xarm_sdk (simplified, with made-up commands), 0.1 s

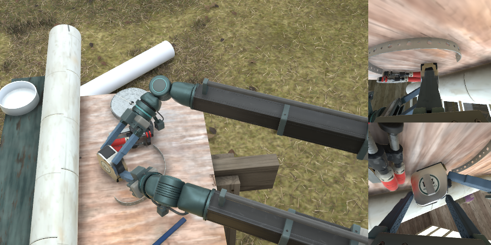R 953 61 68, 34 82 -46, -76 53 38, 76. L 895 95 37, 73 -33 -60, 41 91 -1, 0. Camera 496 651 1070, 23 -59 -77, -93 -36 0
right.set_servo_cartesian([953.3, 60.8, 68.5, 140.8, 53.5, -158.1])
right.set_gripper_position(807)
left.set_servo_cartesian([895.2, 94.9, 36.5, -178.8, 53.4, 157.0])
left.set_gripper_position(0)

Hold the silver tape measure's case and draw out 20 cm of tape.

right.set_servo_cartesian([954.2, 60.1, 67.2, 141.4, 53.6, -157.9])
right.set_gripper_position(776)
left.set_servo_cartesian([896.0, 94.0, 42.4, -178.8, 55.5, 157.0])
left.set_gripper_position(5)
